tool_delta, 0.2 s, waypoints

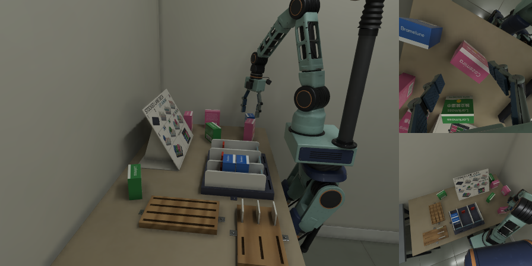R 284 431 1492, -8 100 -1, 57 4 -82, 92. Base. Camera 570, 1 35 94, 100 -2 0

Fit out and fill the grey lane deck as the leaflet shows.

R543457499501500529500 B500500500
